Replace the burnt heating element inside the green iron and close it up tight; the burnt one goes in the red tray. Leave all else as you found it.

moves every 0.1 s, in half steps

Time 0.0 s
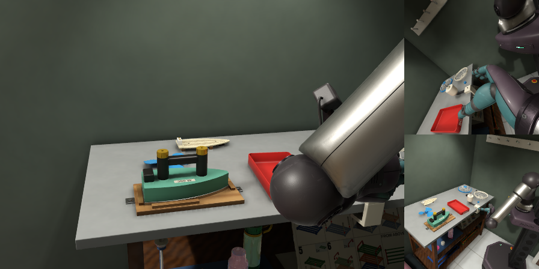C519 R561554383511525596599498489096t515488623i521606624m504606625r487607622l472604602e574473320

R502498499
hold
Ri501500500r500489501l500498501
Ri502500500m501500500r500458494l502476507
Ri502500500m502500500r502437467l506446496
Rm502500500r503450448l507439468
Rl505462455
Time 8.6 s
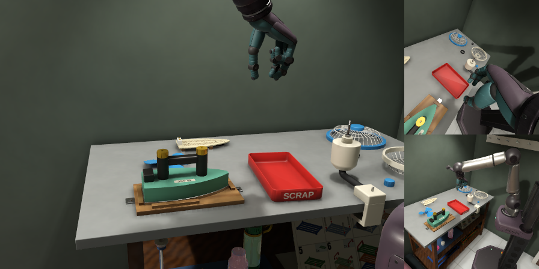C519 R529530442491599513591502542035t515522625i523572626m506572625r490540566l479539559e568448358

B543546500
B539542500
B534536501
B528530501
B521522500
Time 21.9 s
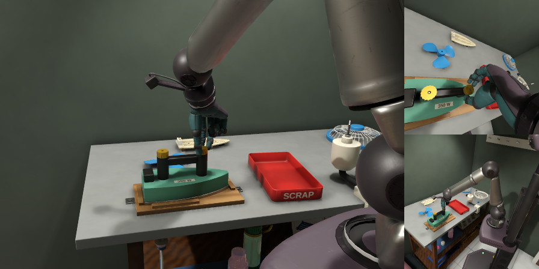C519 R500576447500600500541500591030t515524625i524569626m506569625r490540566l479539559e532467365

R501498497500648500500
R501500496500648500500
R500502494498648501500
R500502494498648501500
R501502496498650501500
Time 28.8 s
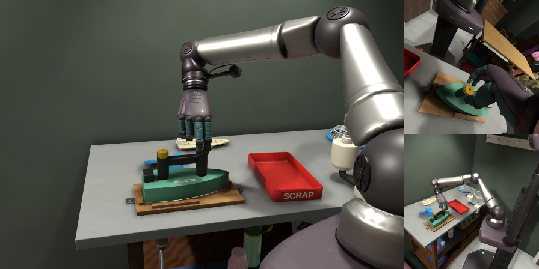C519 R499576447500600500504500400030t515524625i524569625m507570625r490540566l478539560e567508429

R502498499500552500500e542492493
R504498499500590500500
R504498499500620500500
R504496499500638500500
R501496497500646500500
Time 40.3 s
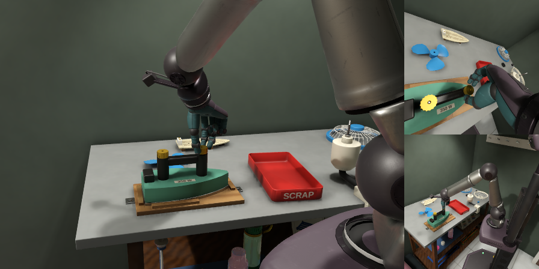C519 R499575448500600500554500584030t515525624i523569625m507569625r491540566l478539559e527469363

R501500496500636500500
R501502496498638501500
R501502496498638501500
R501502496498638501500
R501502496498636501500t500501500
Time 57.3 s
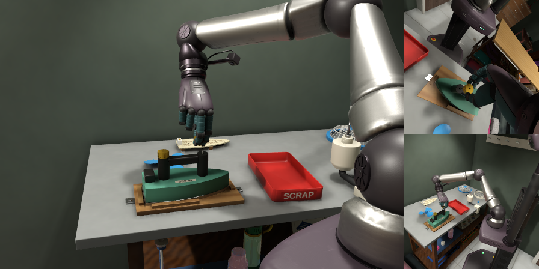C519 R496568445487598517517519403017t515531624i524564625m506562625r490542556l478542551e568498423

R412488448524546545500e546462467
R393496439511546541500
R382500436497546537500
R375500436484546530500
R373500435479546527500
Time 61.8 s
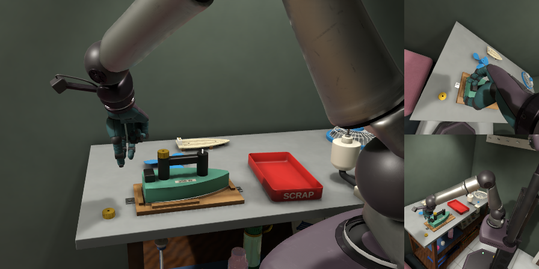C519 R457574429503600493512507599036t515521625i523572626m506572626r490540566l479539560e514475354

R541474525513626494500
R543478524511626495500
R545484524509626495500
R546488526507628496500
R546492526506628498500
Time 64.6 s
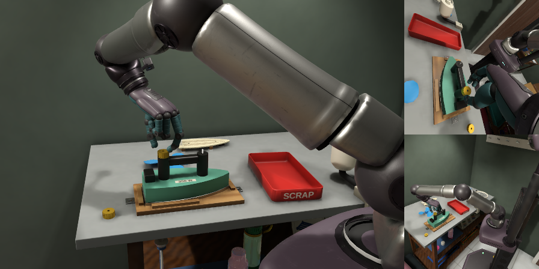C519 R477573442500600500591500459027t515525625i523568626m506568626r490540566l479539560e494501377

R504524499t500505500i500493500m500494500
Rt500500499i500493500m500494500
Rt500500499i500493499m500494499
Rt501503499i500497499m500499499
Rt501511498i500496498m500498498r500500499l500500499
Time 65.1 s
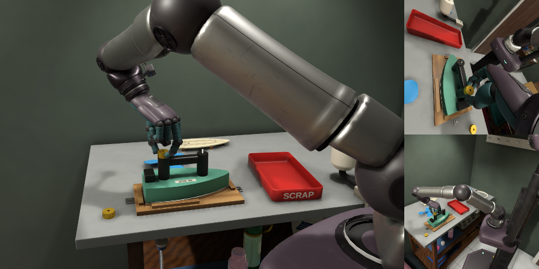C519 R477576441500600500591500459020t514526624i524561626m506562626r490540566l479539560e493501377

R502500499t502517496i499493498m500495498r500500497l501500497
Rt502520495i498491497m500492497
Rt502518495i498490497r500500497l501501497
R504500499500492500500r500500497l501501497
R503500497500478500500t503518495
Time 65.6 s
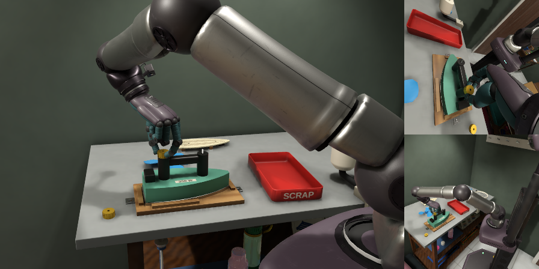C519 R477576441500600500591500459018t514529624i524561626m506561625r490540562l479539556e493501376

R503500497500448500500r500500497l500500498
R503500497500414500500
R502500499500384500500r500501497l500500498
R502500499500368500500
R502500499500360500500
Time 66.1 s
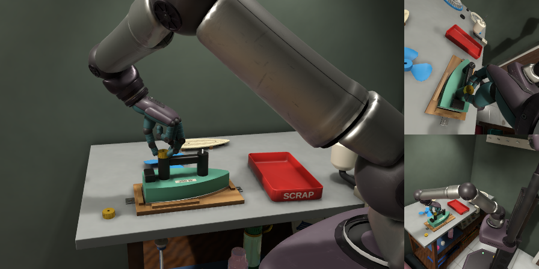C519 R477576441499600500599501516017t516529624i524561626m506560625r491541558l479540553e496493365

R502498499502358499500t500518495m500495498r499501499l500501499
R503498497502358499500
R503500497502358499500
R503500497502358499500r500501499l500501499
R503500497502358499500
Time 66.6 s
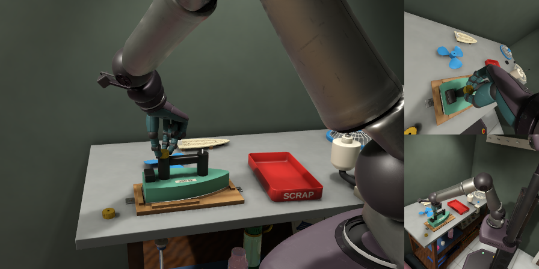C519 R477576442500600499541501591017t516529624i524561626m506561625r490542557l478541552e512476355

R503500497502368499500
R505500496501384502500
R505500496501400502500
R505500496501412502500
R506500498503424501500e581484571
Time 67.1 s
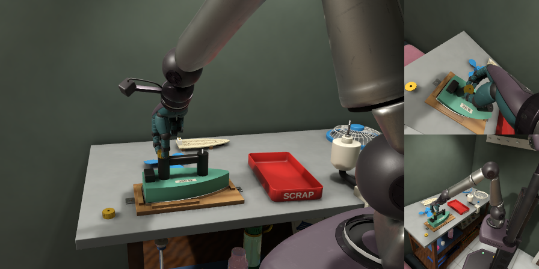C519 R477576441500600499462501592017t516530624i524563626m506562625r490542556l478542551e532467365

R504500499501432502500t499516495i498488496m500493497r500501499
R504500499501438502500e577498572
R504500501501440502500
R506500498500436500500e579512580
R506500500500430500500e584520587
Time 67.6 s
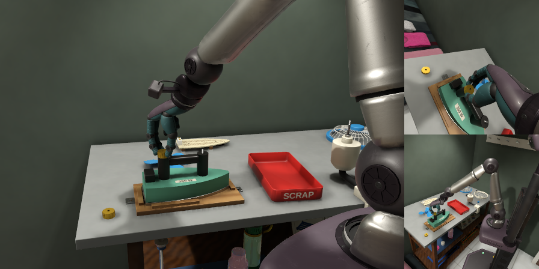C519 R477576441501600500425500566017t515530624i524562626m506562625r490543556l478542551e548466379

R504500499499424503500
R504500499499418503500
R504498499497402503500e583558610
R504498501499382503500
R504498501497368503500
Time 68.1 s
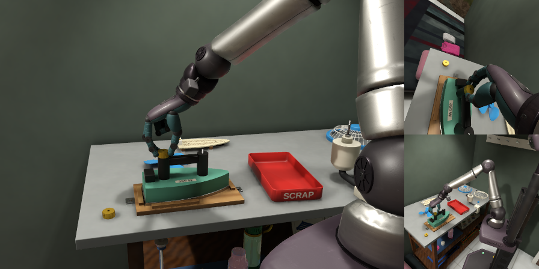C519 R477576441501600500400501510017t514530624i524562626m506563625r490543556l478542551e564475399

R504498501499362503500e518598618
R504498501499360503500
R504498499499360503500
R504498499498360501500
R504498499498360501500t503516495
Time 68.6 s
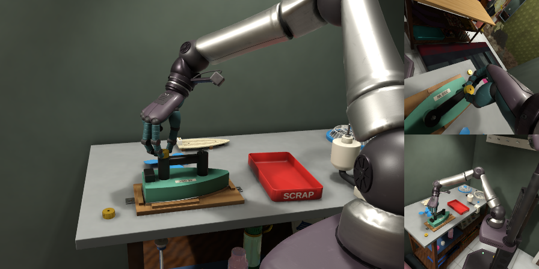C519 R477576441499600501437500423017t514530624i524562626m506562625r490543556l478542551e562494420

R504498499499360498500
R504498499499366498500t502513496i498492497m500494498
R504498499499394498500t500504499i499497499m500498499
R504498499499426498500t499499500i500501500m500501500
R504498499499460498500t499497500i500503500m500504500
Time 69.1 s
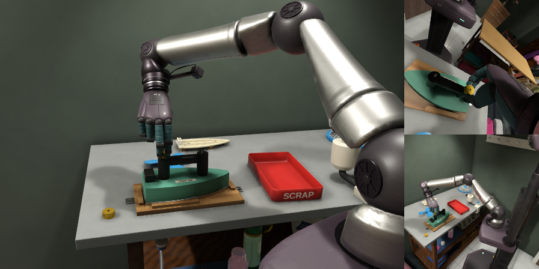C519 R477575441499600500516500401020t514528624i524563626m506563625r490543556l478542551e544506426

Rt499496500i500505500m500505500
Rt500495500i500507500m500506500r500498504l500500503
Rt501498500i500505500m500504500l500499503
Ri500502500r500498507l501498506
Rl500499503
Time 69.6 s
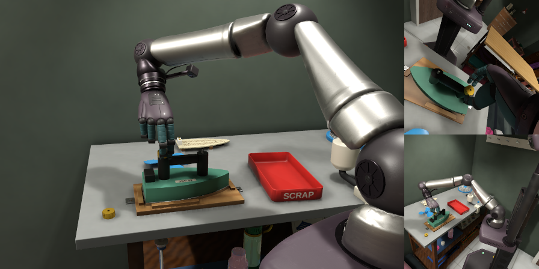C519 R477575441500600500523500403031t514524624i524570626m506570625r490541560l478540555e542507425

R501500497500508500500r500500504l500500503
R499500498501522502500r500500502l500500502
R499500498501550502500r500500502
R500498500501584502500r500500502
R502498499498612501500l501500501
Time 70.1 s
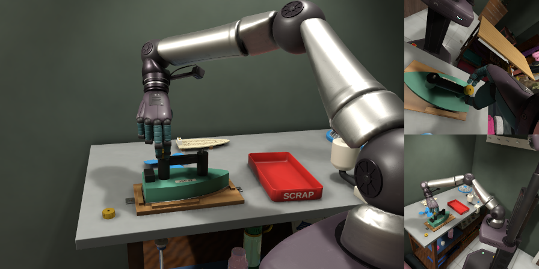C519 R477576441500600501501501400031t515524624i524570626m506570625r490540565l478540558e547505425

R502496499498628501500
R502498499498636501500
R502498499498638501500l500499501
R504498499499638503500
R504498499499638503500
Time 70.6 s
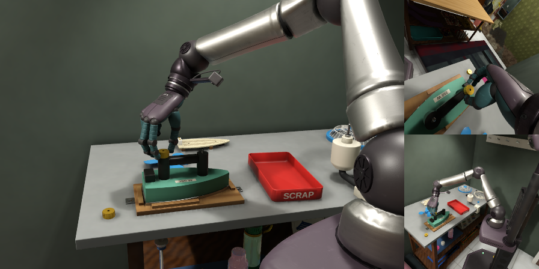C519 R476576441500600500421500439031t515524624i524570626m506570625r490540566l479539560e564490417

R504498499501638502500
R504500499500638500500
R502500499500630500500
R502498499502616499500
R503498501503602501500
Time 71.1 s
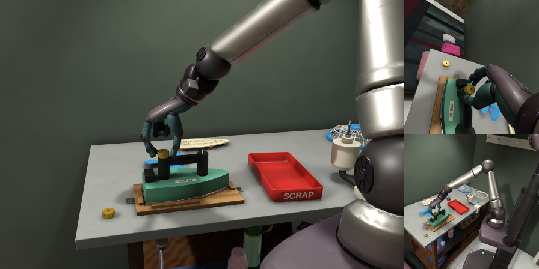C519 R477576441501600499404501527031t515524624i524570626m506570625r490540566l479539560e561472395

R503494501503588501500e414458393
R502494499503576501500
R502494499503566501500e420482412
R502494499503562501500
R502496499502560499500e423496421
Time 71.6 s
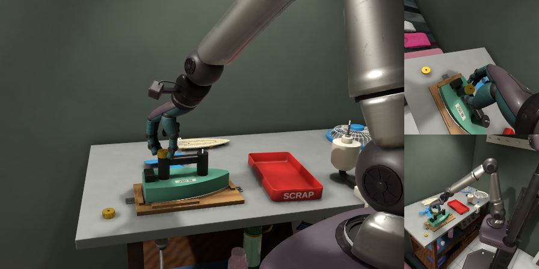C519 R477576441500600499432501573031t515524624i524570626m506570625r490540566l479539560e544466376

R499494498500564500500
R500496500500568500500e425510427
R500496500502574499500e427516433
R503496501502582499500
R503496501502600499500
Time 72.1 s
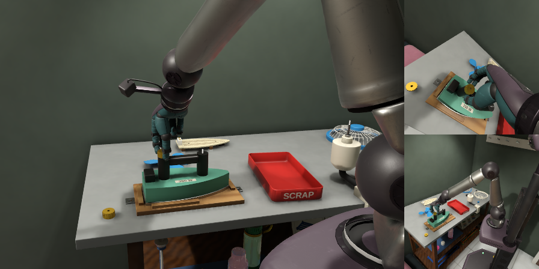C519 R477576441500600499473501596031t515524624i524570626m506570625r490540566l479539560e529468362

R503496501502618499500
R502496499502630499500
R501498497502636499500
R501498497499638498500
R501500496497638499500
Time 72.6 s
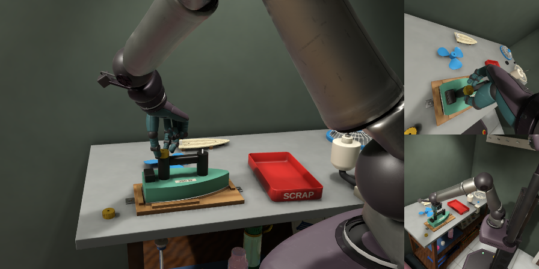C519 R477575442499600501557500582031t515524624i524570626m506570625r490540566l479539560e509479355

R501502496497636499500
R501504496498636501500
R501504496498636501500
R501504497496628501500t500505500i500494500m500495500
R503502497494600500500
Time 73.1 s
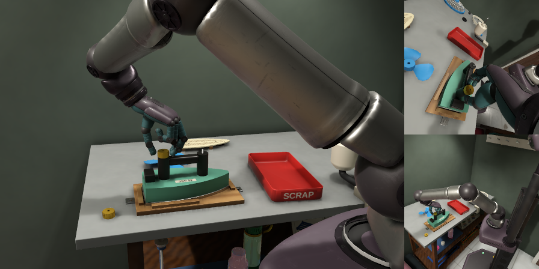C519 R476575441500600502600500501029t515525624i524568626m506569625r490540566l479539560e494496367

R504502499494566502500t500505500i500494500m500495500
R504502499496536501500t500504500i500494500m500495500
Rt501500500i500496500m500495500
Rt501504499i499497499m500499499
Rt502512497i499495498m500497498r500500498l500501498
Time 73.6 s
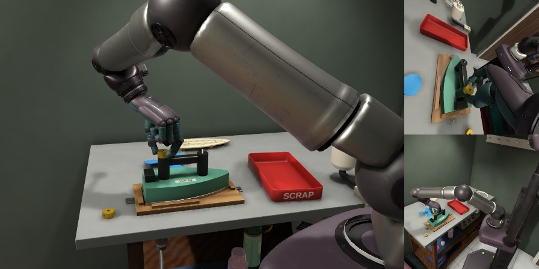C519 R477575441500600500596500472020t515528625i524562626m507563626r490540566l479539560e493500373

Rt502518495i498493497m499494497r500500497l501500497
Ri498492497m499493497l501501497
Rt502517495i498490497m499492497r500500497l501501497
R503498497500496500500r500500497
R503498497500482500500r500500497l500500498
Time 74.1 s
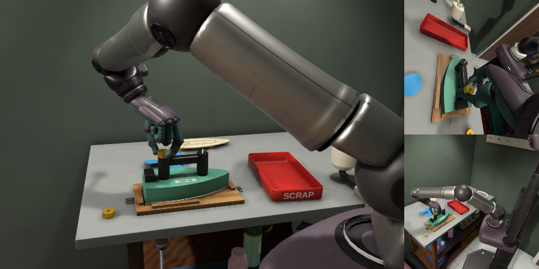C519 R477576441500600500596500472017t515530624i524561625m506563625r490541562l479540555e493500374

R503498497500460500500i499491497r500500497l500500498
R503498497500422500500
R504498499500388500500r500501497l500501498
R504498499500364500500
R504498499500354500500
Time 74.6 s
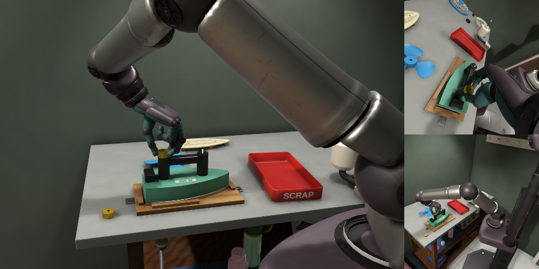C519 R477576441499600500597501525017t516530624i524561625m505562624r490541558l479541552e497492363

R504498499500350500500t500518494r499501499l500501498
R501498497502348499500
R501498497502348499500
R503498497503352501500m501494498r500501499
R503498497503366501500
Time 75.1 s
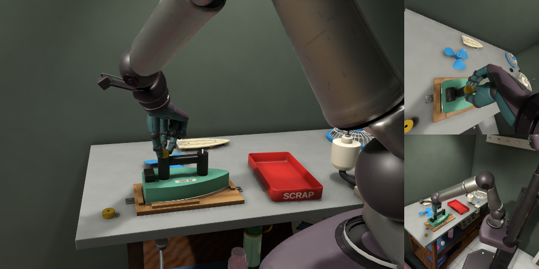C519 R477576441500600499527501596017t515530624i524561625m506562625r490542556l478542551e515474355

R503498497501378502500
R503498497501394502500
R503498497503412501500
R503498497503426501500e575482560
R503498497503434501500
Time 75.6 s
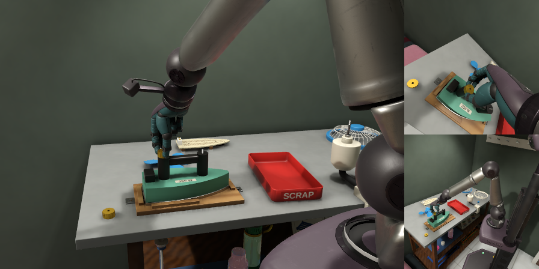C519 R477576441500600499457501590017t515530624i525562625m507563625r490543556l478542551e534467366

R503498497501438502500e574494569
R504498499501440502500t501516495m499492497
R504498499501438502500e579506580
R504498499500438500500
R504498499501436502500e575518579
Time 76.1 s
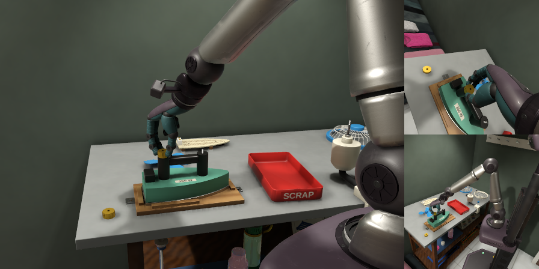C519 R477576441501600500423501564017t514531624i525562625m506563625r490543556l478542551e549466380

R504498499499436503500
R501498497499416503500
R502498499499390503500e580562615
R502496499499368503500
R502496499499356504500
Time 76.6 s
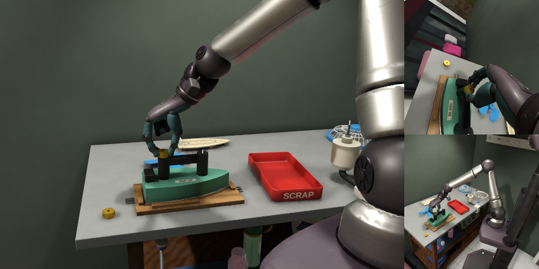C519 R477576441501600500400501506017t513531624i524561625m506563625r490543556l478542551e563475400

R502496499499352504500
R504496499499352503500
R504496499501352502500
R502496499500352500500t503517495i498491497
R502498499500352500500
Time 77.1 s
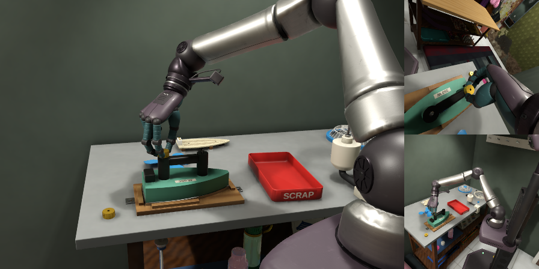C519 R477576441499600501444500417017t513530624i524561625m506563625r490543556l478542551e559495421

R501498497499352498500t503515496i498492498
R501496497499376498500t501507498i499496499m500497499
R501496497499412498500t499500500i500501500m500501500
R503498497499450498500t499498500i500503500m500503500
R504498499500476500500t499496500i500505500m500505500
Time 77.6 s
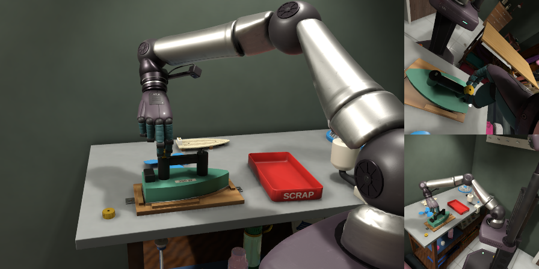C519 R477575441500600500519500402021t514527625i524563626m506564625r490543556l478542551e543506425

R502498499500490500500t499496500i500507500m500505500r500498502l500499501
Rt500496500r500498506l501498505
Rt501499500r500500505l500498504
Rr500500503l500500504
R501500497500504500500t501501500r500500502l500499504
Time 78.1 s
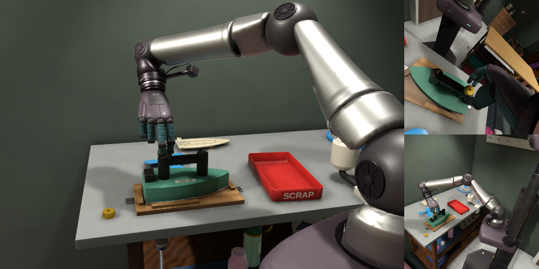C519 R477575441500600500523500403031t514524624i524569626m506569625r490541561l478540555e542507425

R501500497500518500500r500500502l501499504
R502500499501540497500r500500502
R502500499501578497500r500500502
R502498499500612500500m501500500r500500502l500500501
R504498499501636502500
